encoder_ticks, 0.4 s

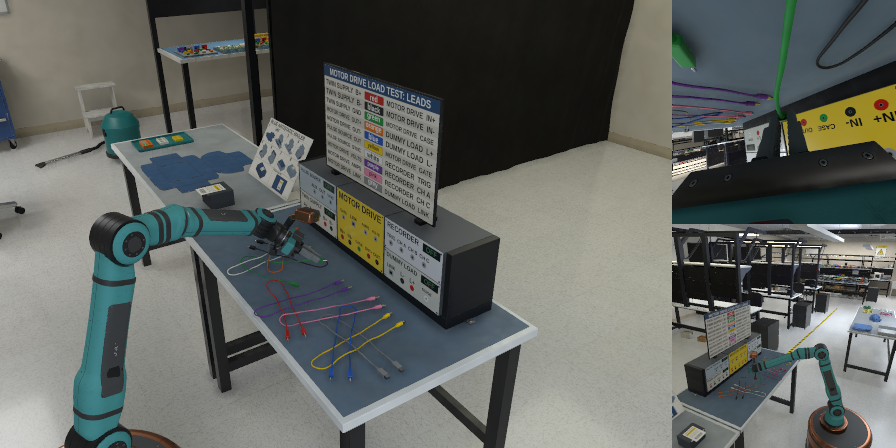R joints -15 15 99 -63 53 95, 882 55 76, 57 -59 -57, 71 70 -1, 11. Camera -125 -1305 1070, 56 69 -46, 77 -64 -2
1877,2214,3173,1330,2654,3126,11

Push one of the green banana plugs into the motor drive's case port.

1945,2190,3191,1359,2400,2923,0
